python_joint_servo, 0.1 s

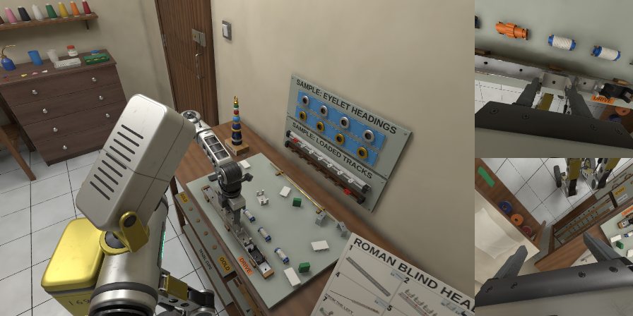R joints 145 73 -101 122 -53 115 -124, 270 -300 315, 0 0 -100, 0 100 0, 110. L joints 105 70 -108 138 -90 84 92, 296 240 90, 0 1 -100, 42 -91 -1, 55. Torso joints 352. Base. Camera 259 -367 862, 8 77 -64, 99 -11 -1
right.servo_j([2.528, 1.278, -1.771, 2.129, -0.921, 2.014, -2.168])
right.gripper.move(0.110)
left.servo_j([1.835, 1.217, -1.891, 2.408, -1.563, 1.464, 1.609])
left.gripper.move(0.055)
torso.move(0.352)
base.move(0.000, 0.000, 0.000)

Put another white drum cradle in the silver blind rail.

right.servo_j([2.526, 1.281, -1.772, 2.133, -0.924, 2.012, -2.168])
left.servo_j([1.838, 1.217, -1.942, 2.412, -1.599, 1.426, 1.628])
left.gripper.move(0.050)
torso.move(0.353)
